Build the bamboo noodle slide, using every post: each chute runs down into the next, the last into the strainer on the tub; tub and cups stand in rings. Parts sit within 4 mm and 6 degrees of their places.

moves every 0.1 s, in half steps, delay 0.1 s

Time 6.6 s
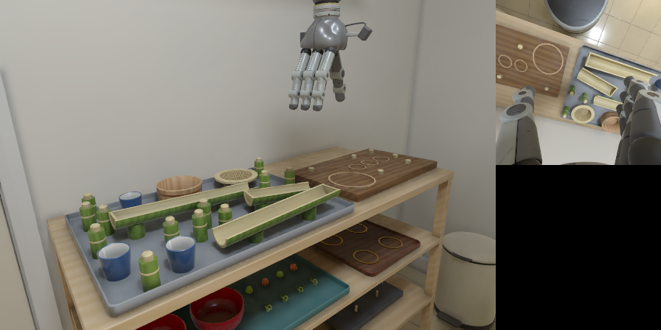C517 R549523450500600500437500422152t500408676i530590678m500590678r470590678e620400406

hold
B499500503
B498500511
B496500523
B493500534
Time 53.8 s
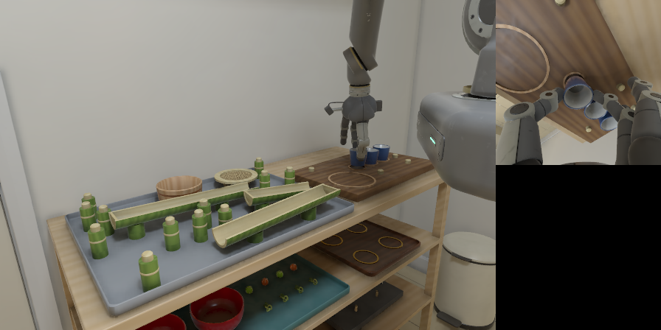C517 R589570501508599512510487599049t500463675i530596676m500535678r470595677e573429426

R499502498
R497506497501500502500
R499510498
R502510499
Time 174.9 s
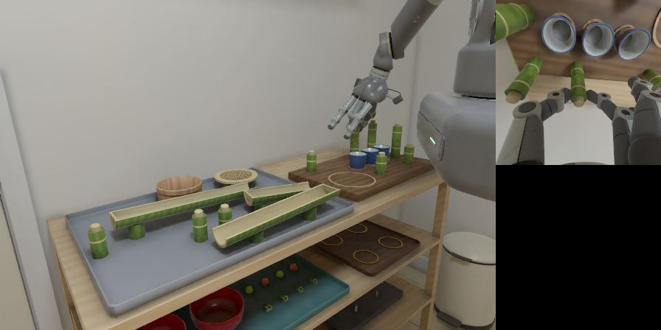C517 R595558530473594521426494433024t500475675i530596676m500523677r470609670e621443430

hold
hold
Rt500509497i500499501m500486495r500499500
Rt500504499i500499500m500494498
Rt500499500i500500499m500501500r500501500
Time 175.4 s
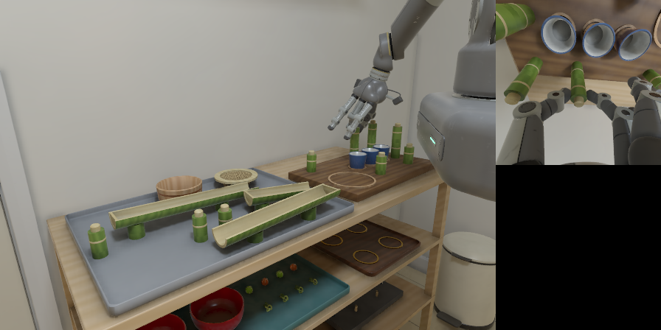C517 R596558530473594521426494433024t500475675i530596676m500523677r470607670e621443431

Rt500498500i500501500m500502500r500501500
Rt500497500i500501500m500502500
Rt500496500m500503500
Rt500494500i500511494m500505500r500506495
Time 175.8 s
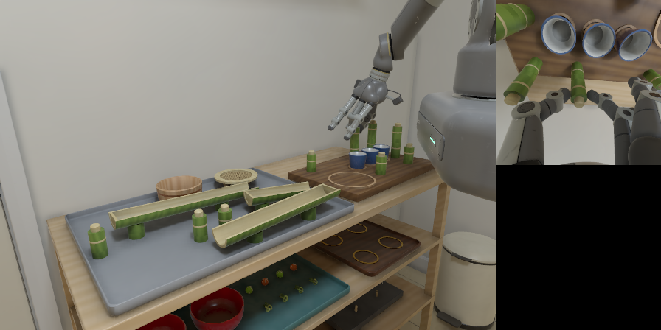C517 R596559530473594521426494433030t500472675i530596676m500526678r470608670e621443431

Ri500517490r500511491
Ri500522486r500510492
Rt500498500i500516489r500508494
Ri500511491r500507494
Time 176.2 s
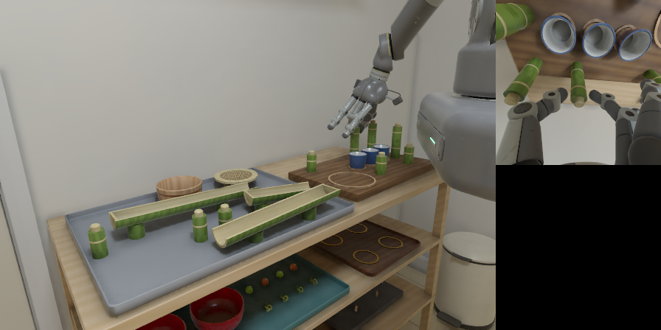C517 R596558530473594521426494433039t500468675i530618662m500530678r470614666e621443431

Ri500506495r500505496
Rr500505496
Rr500504497
Rr500505496
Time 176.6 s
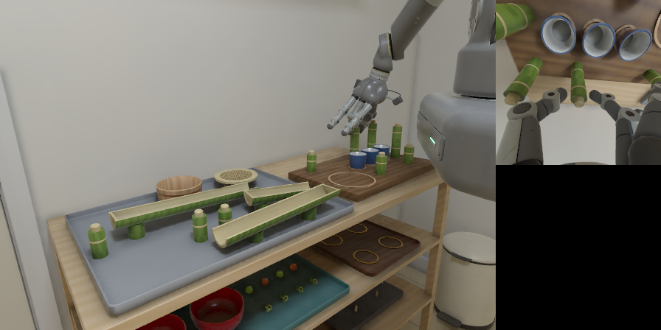C517 R596558530473594521426494433040t500467675i530624657m500530678r470618663e621443431

R499498498r500505496
R499476498r500505495
R499448498t500498500i500500499m500502500r500504496
R488426486500498500500r500505496
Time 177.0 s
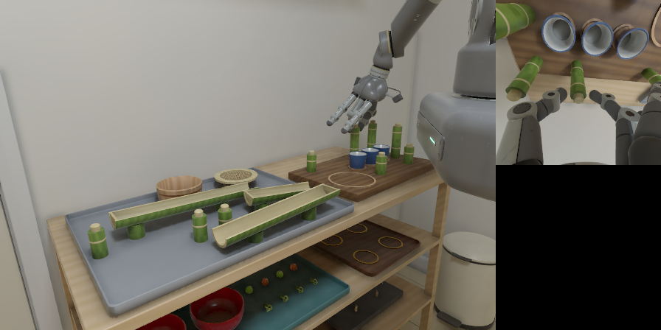C517 R595553530473594522426494433040t500467676i530624658m500531678r470620661e620440429

R473420468499496498500i500501499
R454438450499494498500r500504496
R435468434499492498500r500501499e470442462
R429490427497490497500
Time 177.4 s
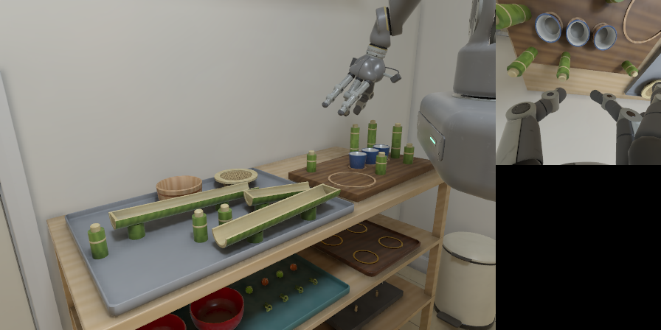C517 R586540520473594520429495430043t500465676i530625656m500532678r470625657e616426420

R428496422496490498500
R429498424497490500500
R429500424497490500500
R428500422496490498500
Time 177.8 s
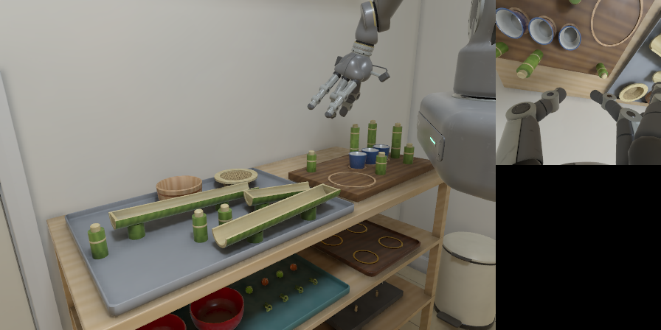C517 R570540503473595517434495425043t500465676i530625657m500532678r470625657e610417413

R428500422497490497500
R429500424499490498500
R429500424497490500500
R429500424496492498500
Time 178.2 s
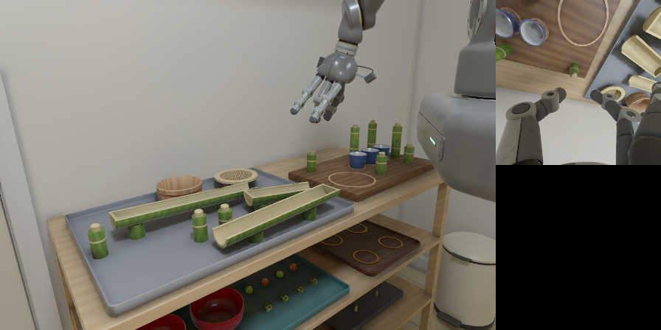C517 R554540485473595514440495420043t500465676i530625657m500532678r470625657e603410406

R427500425497492497500
R426498424499490498500
R428498422497490500500
R429500424496490498500
